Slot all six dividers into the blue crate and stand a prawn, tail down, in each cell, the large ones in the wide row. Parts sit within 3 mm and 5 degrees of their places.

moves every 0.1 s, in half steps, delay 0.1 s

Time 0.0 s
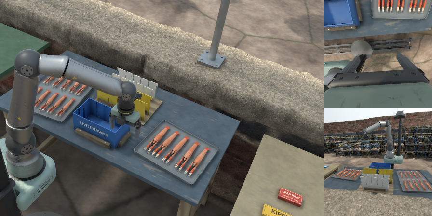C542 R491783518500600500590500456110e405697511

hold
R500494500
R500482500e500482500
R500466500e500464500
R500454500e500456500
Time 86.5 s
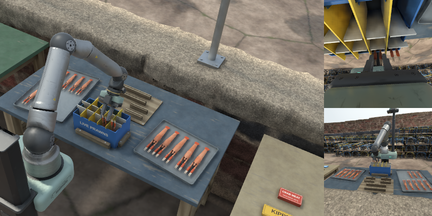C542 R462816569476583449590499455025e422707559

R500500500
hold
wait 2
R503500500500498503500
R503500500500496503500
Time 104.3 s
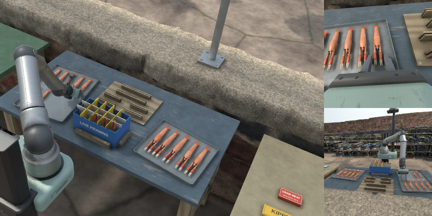C542 R413850656528564571593501463031e378734572

hold
R500500500500500500495
hold
hold
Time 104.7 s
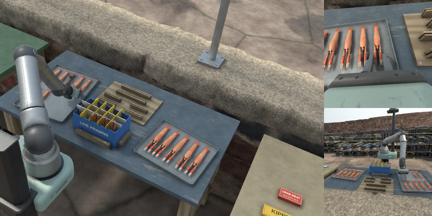C542 R413850656528564571593501463025e378734572

R500500500499500499505
hold
hold
R501474499
R503446494
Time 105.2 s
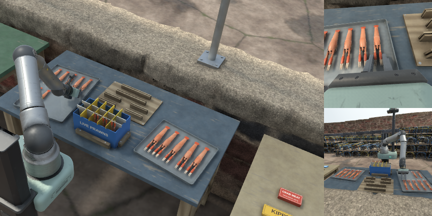C542 R413850656529565571593500463025e377734572

R508424480494500503500
R512414467487500507500
R516418460478502512500
R515432456469502512500
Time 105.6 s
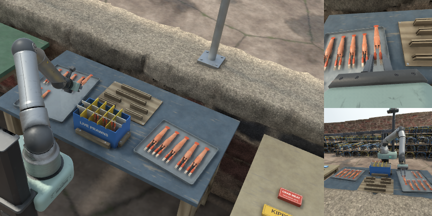C542 R415834652527568568593500463025e381719565

R515438453465502513500
R519438449465502516500
R519440446465502516500
R519442446465502516500
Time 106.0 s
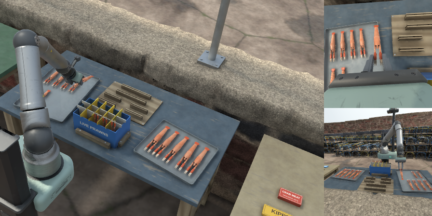C542 R418820642519585549592501462025e389703554

R519444443464502515500
R522444443464502515500
R519444440465502516500
R520444439465504516500
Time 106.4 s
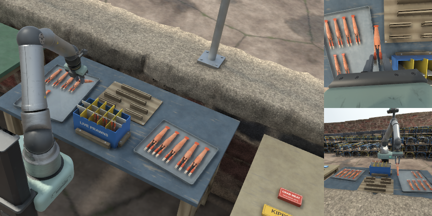C542 R422807629509597524592501460025e396695546

R521446437464502515500
R521446437464502515500
R524446434465502516500
R523448433465502516500
